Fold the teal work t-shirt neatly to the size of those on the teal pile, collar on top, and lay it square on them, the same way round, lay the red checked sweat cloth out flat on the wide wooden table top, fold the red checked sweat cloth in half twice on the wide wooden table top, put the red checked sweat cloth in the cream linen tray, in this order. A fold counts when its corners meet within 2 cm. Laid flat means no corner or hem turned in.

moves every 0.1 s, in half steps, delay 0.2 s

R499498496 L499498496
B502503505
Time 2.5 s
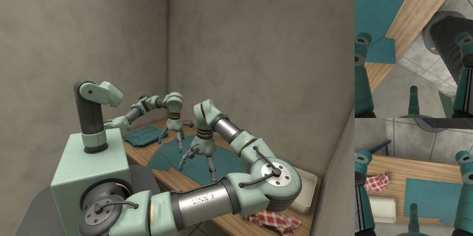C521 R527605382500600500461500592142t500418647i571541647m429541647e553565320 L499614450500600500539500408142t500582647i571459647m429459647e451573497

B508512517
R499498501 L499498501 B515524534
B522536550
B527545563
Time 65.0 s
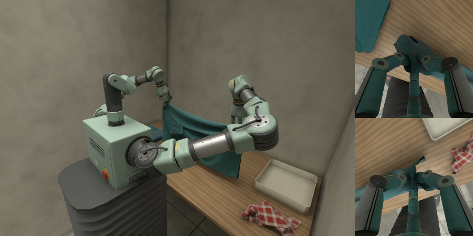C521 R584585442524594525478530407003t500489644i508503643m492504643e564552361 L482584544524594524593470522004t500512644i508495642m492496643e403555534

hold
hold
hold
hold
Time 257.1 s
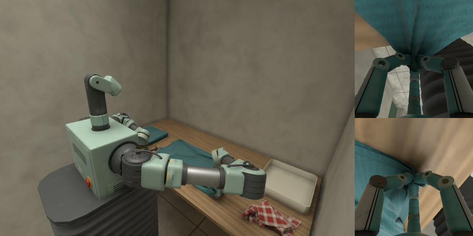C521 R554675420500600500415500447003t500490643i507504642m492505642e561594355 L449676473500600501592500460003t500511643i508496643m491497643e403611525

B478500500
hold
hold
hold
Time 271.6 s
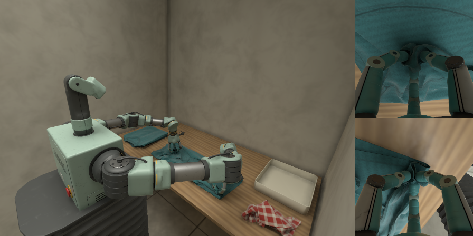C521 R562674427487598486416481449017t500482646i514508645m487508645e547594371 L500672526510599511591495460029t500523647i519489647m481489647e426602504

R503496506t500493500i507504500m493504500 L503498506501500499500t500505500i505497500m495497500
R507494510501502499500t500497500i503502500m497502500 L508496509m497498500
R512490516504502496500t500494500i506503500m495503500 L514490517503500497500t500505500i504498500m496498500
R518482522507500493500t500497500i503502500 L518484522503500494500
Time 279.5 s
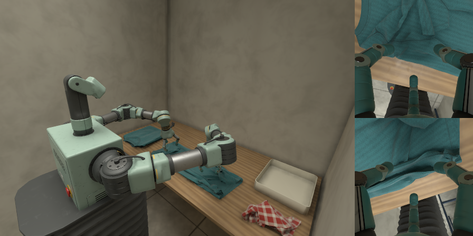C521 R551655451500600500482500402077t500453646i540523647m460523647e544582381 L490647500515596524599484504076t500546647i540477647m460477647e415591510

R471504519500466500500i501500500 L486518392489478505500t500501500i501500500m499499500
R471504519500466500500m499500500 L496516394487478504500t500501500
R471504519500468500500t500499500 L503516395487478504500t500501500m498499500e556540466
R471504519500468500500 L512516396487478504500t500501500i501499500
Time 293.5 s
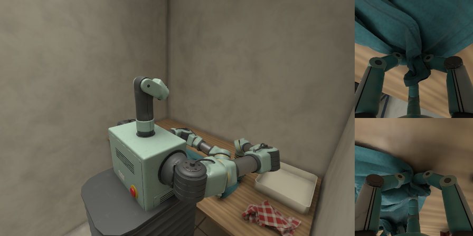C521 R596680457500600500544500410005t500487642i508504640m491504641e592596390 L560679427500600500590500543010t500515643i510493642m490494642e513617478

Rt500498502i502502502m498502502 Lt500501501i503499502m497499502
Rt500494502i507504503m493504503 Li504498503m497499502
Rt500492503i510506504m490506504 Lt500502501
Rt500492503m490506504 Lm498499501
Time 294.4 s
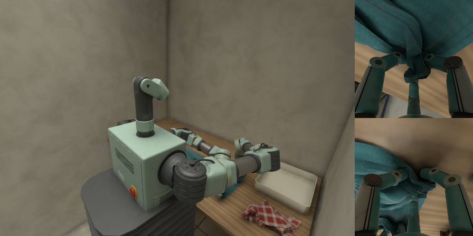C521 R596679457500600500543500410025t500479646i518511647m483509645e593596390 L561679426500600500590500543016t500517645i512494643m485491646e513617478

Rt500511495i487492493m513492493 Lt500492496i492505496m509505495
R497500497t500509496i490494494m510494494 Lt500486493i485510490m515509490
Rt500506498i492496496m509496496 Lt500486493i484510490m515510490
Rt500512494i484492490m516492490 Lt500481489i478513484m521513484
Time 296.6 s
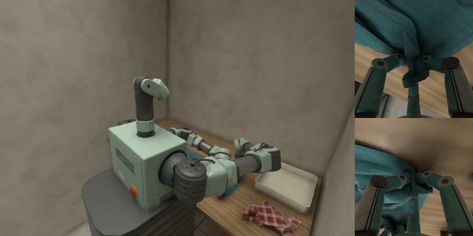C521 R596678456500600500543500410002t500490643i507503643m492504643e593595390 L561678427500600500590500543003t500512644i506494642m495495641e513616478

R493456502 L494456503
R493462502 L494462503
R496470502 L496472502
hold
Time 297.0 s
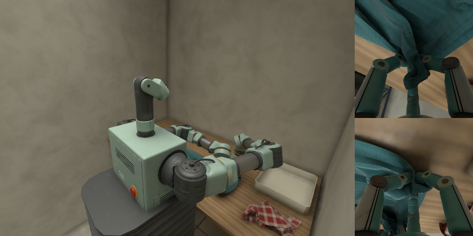C521 R595671457500600500544500410002t500490643i507503643m492504643e593590390 L560671428500600500590500543002t500512644i506494642m496495641e513612480

hold
hold
hold
L497496500
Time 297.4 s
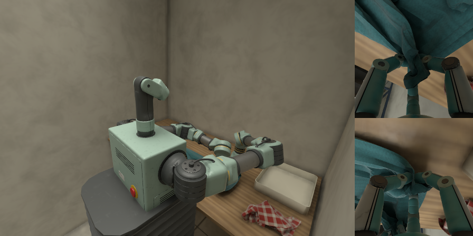C521 R595668457500600500543500410002t500490643i507503643m492504643e593588389 L560668428500600500590500543002t500512644i506494642m496495641e513609480

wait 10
R494486500500502500500 L494486500
R492472503 L490474505
R487452505 L486452509
R485436508 L482436514
R482426511500502500500 L478426515500502500500
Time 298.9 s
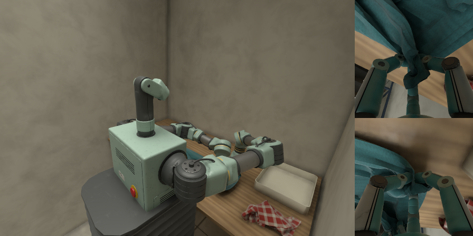C521 R594666457500600500543500410002t500490643i507503643m492504643e593587390 L560666428500600500590500543002t500512644i506494642m496495641e513608481

R481420512 L477422517
R481420512 L477422517
R482422511500502500500 L478422518500502500500
R482422511 L478422515
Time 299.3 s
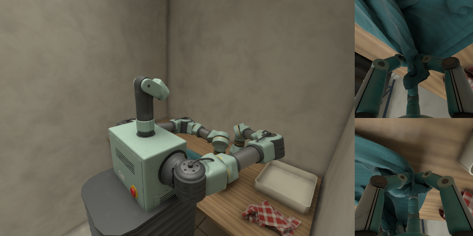C521 R592656459500600500542500409002t500490643i507503643m492504643e593580390 L557655431500600500591500542002t500512644i506494642m496495641e512601485

R482422511 L478422515
R482420511500502500500 L477422517499502501500e487454518
R483424509e488474511 L478424515e487456515
R485434508e484468515 L481436512e491464513
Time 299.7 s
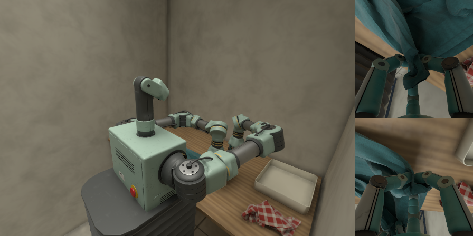C521 R590643461500600500541500409002t500490643i507503643m492504643e591572391 L554643434501600500591499541002t500512644i506494642m496495641e510592488

R486452506499502501500 L485452508501502501500
R492470503 L490472505
hold
L497494500
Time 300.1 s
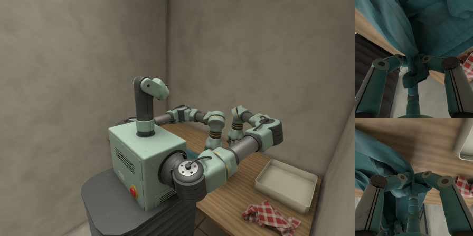C521 R587632463500600500541500409002t500490643i507503643m492504643e589566392 L551632436500600500592500540002t500512644i506494642m496495641e508585491

hold
hold
hold
hold
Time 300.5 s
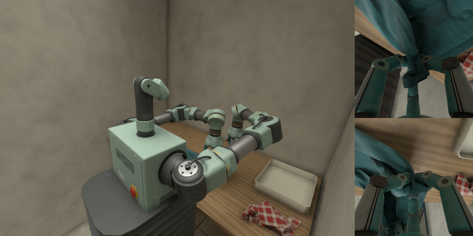C521 R587630463499600500540500408002t500490643i507503643m492504643e588565393 L550630437500600500592500540002t500512644i506494642m496495641e508583491

L499498499
L500498497
hold
hold
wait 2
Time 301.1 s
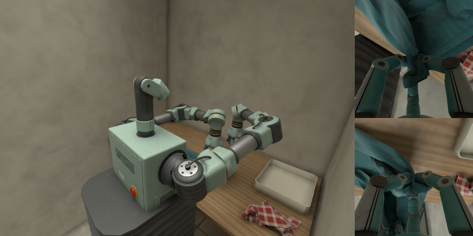C521 R587630463499600500540500408002t500490643i507503643m492504643e588565393 L551630437500600500592500540002t500512644i506494642m496495641e508583490

B500502501
B500510504
B501523508
R492496503500500497500 B501536512
B502547516
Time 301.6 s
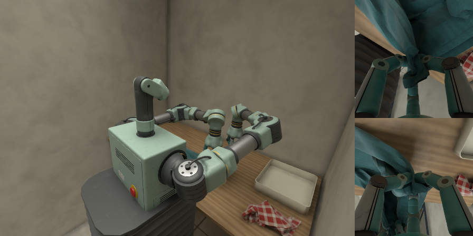C521 R586630465499600500541501409002t500490643i507503643m492504643e587565394 L550630438499600501591500540002t500512644i506494642m496495641e507583492

L489498509 B501557520
L493498502499500499500 B501564523
R499498499 L497498497 B501567524
B502568524
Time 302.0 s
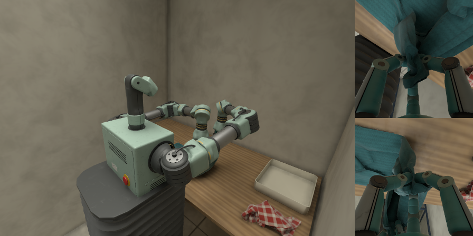C521 R568630487500600500545500411002t500490643i507503643m492504643e575565413 L533630458500600500589500545002t500512644i506494642m496495641e490583507

B502566524
B501562522
B501555520
B501546516
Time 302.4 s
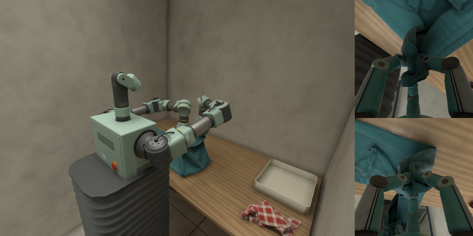C521 R543630514500600500551500414002t500490643i507503643m492504643e555565440 L510630483500600500586500551002t500512644i506494642m496495641e465584529

B501534512
B500521507
hold
hold
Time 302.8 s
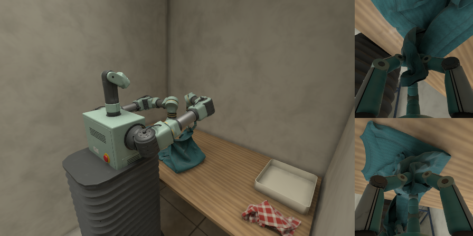C521 R525630530501600500554499416002t500490643i507503643m492504643e540565459 L494630498501600499584500554002t500512644i506494642m496495641e445584543

hold
hold
hold
hold
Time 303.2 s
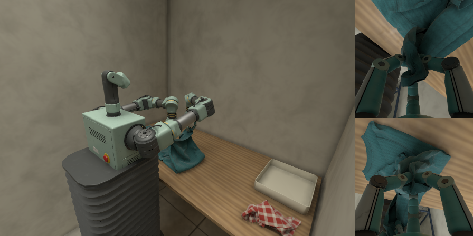C521 R526630530500600500554500416002t500490643i507503643m492504643e538565461 L495630497500600500584500554002t500512644i506494642m496495641e444583544

hold
hold
hold
hold
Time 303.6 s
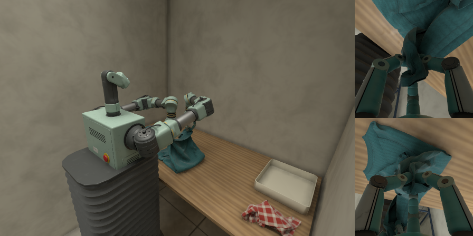C521 R525630531500600500555500416002t500490643i507503643m492504643e538565461 L494630498500600500584500554002t500512644i506494642m496495641e443584544

hold
hold
hold
hold
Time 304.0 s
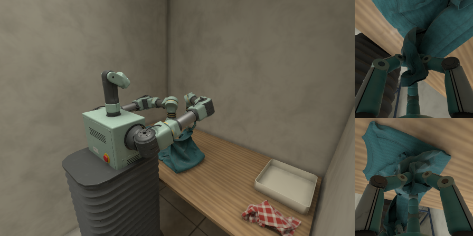C521 R526630530500600500555500416002t500490643i507503643m492504643e538565461 L494630498500600500584500554002t500512644i506494642m496495641e443584544

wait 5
R492504503 L494504505499500498500
R489514509499500498500 L489514509498500497500
R482528516499500496500 L484528518496500495500
R477538523498500494500 L479538525494500492500
R472546530498500494500 L474546531493502491500
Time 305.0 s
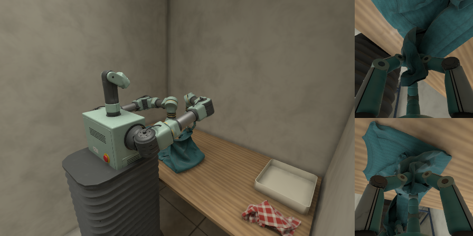C521 R525631531500600500554500416002t500490643i507503643m492504643e538566462 L494631498501600499584500554002t500512644i506494642m496495641e442585545

R470552534498502494500 L470552534490502490500
R470556534498502494500 L470556534490502490500
R472558532498502494500 L471560531490500490500
R474560531498502494500 L472560530493500491500
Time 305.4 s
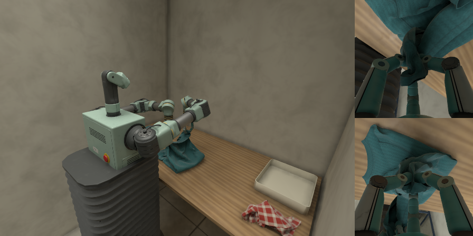C521 R522639536503600498554497416002t500490643i507503643m492504643e533570468 L490639503505600495584498554002t500512644i506494642m496495641e435592550

R474562528498500494500 L474562528493500491500
R475564527498500491500 L477562526493502491500
R479564525498500491500 L479564525491502489500
R480564523498502491500 L480566523491502489500
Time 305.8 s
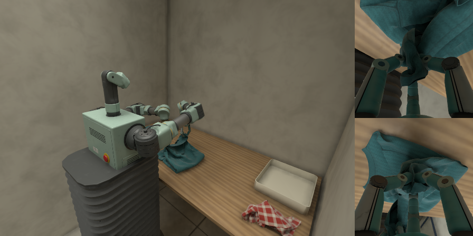C521 R517649542507600496553493416002t500490643i507503643m492504643e527577475 L486649509511599490584497554002t500512644i506494642m496495641e424603555

R483564521498502494500 L482566522491500489500
R484564518498502494500 L484564518493500491500
R485558517 L485558517493500491500
R489546511499500496500 L490546513494502492500
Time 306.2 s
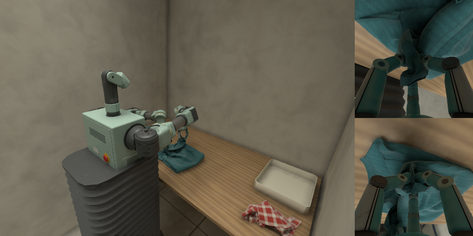C521 R514661546511599494552489415002t500490643i507503643m492504643e519585481 L483661513516597484585494553002t500512644i506494642m496495641e413613557

R492532506499500496500 L492532509
R494518502 L495518504498500497500
hold
R499500496
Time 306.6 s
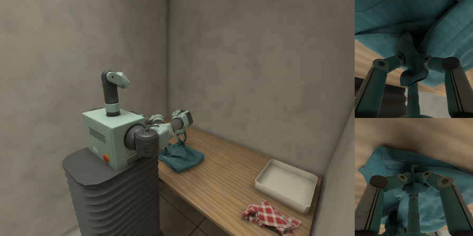C521 R512670549513599493552487415002t500490643i507503643m492504643e513592485 L481670516521596480585493553002t500512644i506494642m496495641e406620556

hold
hold
hold
hold
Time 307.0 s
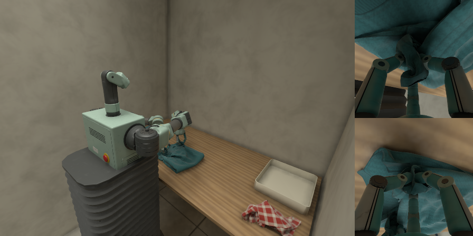C521 R512671549514599493552487415002t500490643i507503643m492504643e512593486 L481671516521596480585493553002t500512644i506494642m496495641e405621556

hold
R501496494
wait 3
R500498497504500502500
R500498497505500503500t500518489i478488483m523488483 Lt500480489i480514484m517513486
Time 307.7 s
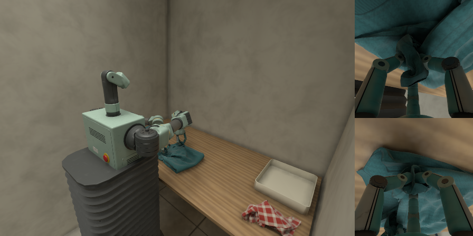C521 R512671549514599493552487415002t500490643i507503643m492504643e512592486 L481671516521596480584493553002t500512644i506494642m496495641e404621556

R500498497507500505500t500513493i483491489m517491489 Lt500483490i483513487m515511488
R500496497507500505500t500511495i485492491m515492491 L498498497t500484492i484512489m513510490
R500496497507500505500t500506496i491495494m510495494 Lt500489494i490509493m508507494
R500498497507500505500t500497500i501502500m499501500 Lt500500499i502501501m496500502
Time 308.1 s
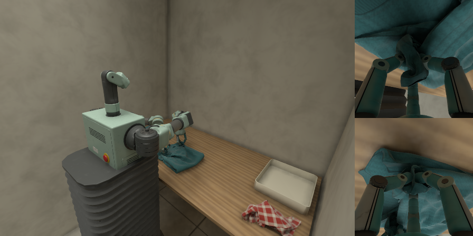C521 R512671550512599496552490415003t500489644i507504643m492504643e514592485 L481671516521596480584493553003t500513644i506494642m496495641e404621556

R499498498509500505500t500489502i511507503m490507503 L498498497t500509502i513495504m486494505
R499498498509500505500t500491503 Li513495504m486494505
R500498497509500505500t500487502i514509503m487509503 L496498498t500513502i518492504m482492504
R500498497507500505500t500495501i506504501m494504501 Lt500505501i507497502m492497502
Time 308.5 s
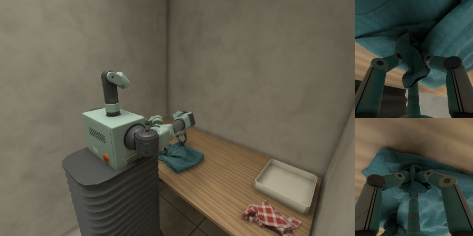C521 R512671550510600500552495415015t500483645i513507645m487507645e517592483 L480671516521596480584493553016t500518645i512492645m488492645e404621556

R500498497507500505500t500491500i508505500m492505500 Lt500508500i508496500m492496500
R500498500507500505500t500497500i503502500m496502500 L496498498t500503500i502498500m498498500
R495498504507502505500t500494500i506503500m494503500 L491500502502498503500t500505500i504497500m496497500
R490498510508504504500 L485500507504496505500t500503500i503498500m497498500
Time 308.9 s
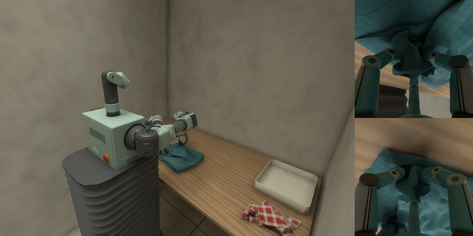C521 R512671550507600504552500415038t500472647i523514646m477514646e520593481 L480671516521596480584493553040t500528647i524486647m476486647e404621556

R485498520509508505500t500495500i504502500m496502500 L476500511506492508500t500504500i504498500m496498500
R480498526512512506500t500496500i503502500m497502500 L468498518507490512500
R478498530513514507500t500497500i503502500m497501500 L462498520508488514500t500503500i503498500m497499500e489490506
R476498531513514507500t500497500i503502500m497502500 L462500523510486515500t500503500i503498500m497498500
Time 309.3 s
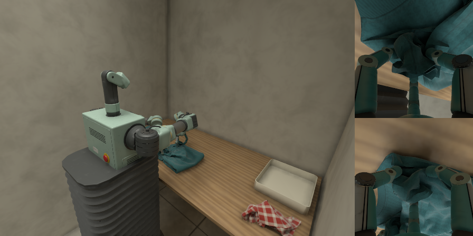C521 R511671553504600508550505413049t500467647i528516646m472516646e521594480 L477671518519597482583494555049t500533647i528484647m472484647e403620557

R476500531513512507500 L461500521511486514500t500503500
R476498531513512507500t500497500i503501500m497502500 L462500520511488514500t500503500i503499500m497498500
R480498526512512506500i502501500m498501500 L468500518509490511500
R483496521511510504500t500497500i503502500m497501500 L474498513506492511500t500503500i503498500m497499500
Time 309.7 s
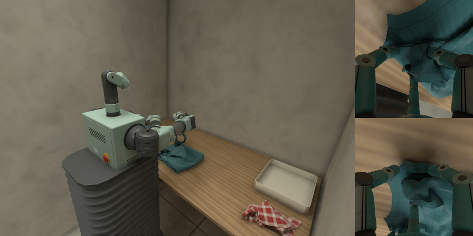C521 R507671559501599516542514410056t500464647i531518646m469518647e518596482 L470672522512599489579497561056t500536647i531482647m469482647e400618558

R489486509505510503500m498501500 L485486507505490509500m498499500
R493472501501510502500t500496500i503502500m497502500 L493470501506490508500t500503500i503498500m497498500
R498456491498512501500 L500454497506486508500t500503500
R499444488497514502500t500496500i503502500m497502500 L502444496506484508500t500503500i503499500m497498500
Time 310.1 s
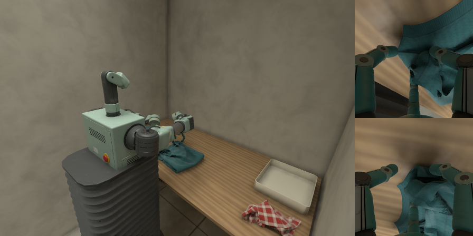C521 R504671563500598520536519409063t500461647i534520647m466520647e516597483 L466671525507600493575499566062t500539647i534480647m466481647e399616559

R500440487495516504500 L502440496506482508500t500503500i503499500
R499440488495518504500t500497500i504502500m496502500 L500438497506484508500t500503500i503498500m497498500
R497446490495516504500 L500444497505484506500t500503500i503498500
R497454490497512502500m498501500 L500452497505488506500m498499500
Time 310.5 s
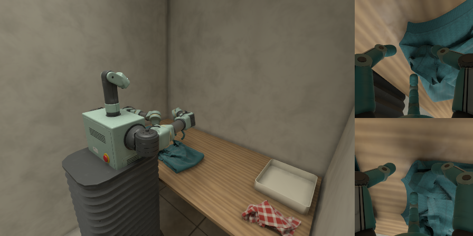C521 R504662562500598519528518406070t500456647i537522646m463521647e517592482 L466663525503600497569500572069t500543647i537479647m463479647e403610560

R498468491498508501500t500499500 L500470497504492505500
hold
hold
hold
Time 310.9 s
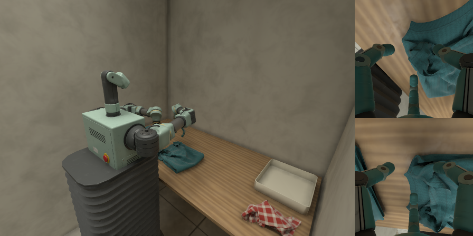C521 R503655561500599517521516404074t500455647i539523646m461523647e518587482 L466655525500600500564500577074t500545647i539477647m461478647e406604561

R507494492t500499500m499501500 Lt500503500i502499500m497498500
R516488485499498498500t500498500i501501500m498501500 Lt500504500i503498500m496498500
R530480476496494498500 Lt500505500i504498500m496498500
R542474469495492497500i502501500 Li503498500
R553468461495490497500t500499500 Lt500504500i504498500m496498500
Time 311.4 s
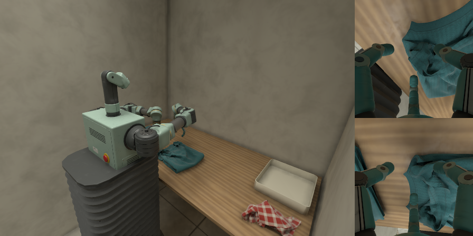C521 R504655560500599517521516404076t500454647i539523646m460523646e519586482 L466655525500600500564500577078t500547647i541477647m459476647e407603561

R562462453493490495500t500498500i502501500m498501500 Lt500504500i504498500
R573458445492488493500 Lt500505500i505497500m495497500
R582454436491488492500i502501500
R584456429489486493500t500499500 L499496496t500504500i504497500m496497500
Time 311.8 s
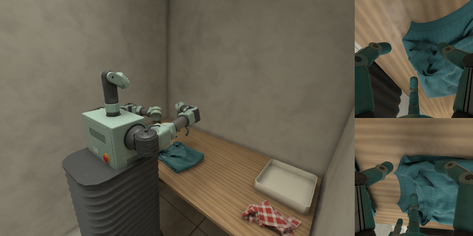C521 R512650555502599514526513404079t500452647i541524646m459524646e525582478 L466655525500600500564500577088t500552647i545474647m455474647e407603561

R586458425489486493500t500499500m499501500 L501496494t500504500i504498500m496498500
R582464420489484493500t500499500 L507496492500502500500t500504500i504498500m496498500
R580468417489484493500t500498500i502501500m498501500 L514496486500506500500t500504500m497498500
R576472412489486493500 L527498479500510500500t500504500i503498500m497498500
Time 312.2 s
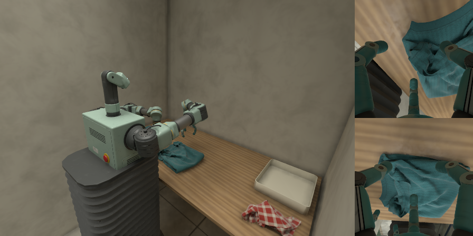C521 R526643544505600509534506406082t500451647i543525646m458524646e534575469 L466655525500600500564500577099t500557647i550471647m451471647e407603561

R573476409489486493500t500498500m498501500 L536498471500514500500i503498500m497498500
R572480405489486493500 L548498467500518500500t500503500i504498500m496498500
R568482403491484492500i501501500e545484428 L555498464502522499500t500503500
R566486399491486492500t500499500m499501500 L558500464502524499500t500504500i503498500m496498500
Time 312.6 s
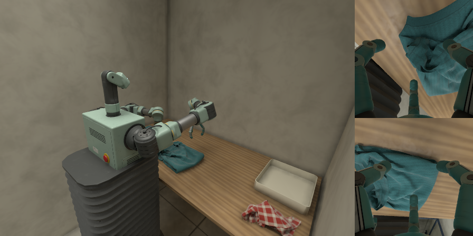C521 R539639529508600503542500409086t500449647i544525646m456525646e542569458 L470655522500600500568500574107t500562647i553469647m447469647e411603559

R562486398488486491500t500498500i502501500m498501500 L560502466500526500500i503498500
R561490396488486491500 L559504471500526500500t500504499i504498499m497498499
R557490394488486491500t500498500i502501500 L557504475500524500500i503498499m497498499
R555490393489486493500t500499500 L555506482500524497500t500504500i504498500m496498500
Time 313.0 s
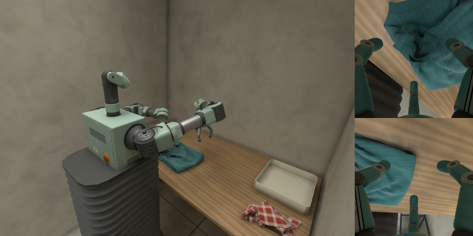C521 R551637513513599499550493414089t500448647i545526646m455526646e550566444 L479656516500600500577500564116t500566647i557467647m443467647e422602556

R554490391489486493500t500499500m499501500 L553508486499524498500i502499500m498499500
R551490391489484493500t500499500 L553510489499526498500t500504500i503498500m497498500
R548490393489484493500t500498500i502501500m498501500 L552510495500526500500
R547490392488486491500 L550512499502524499500t500504500i504498500m496498500
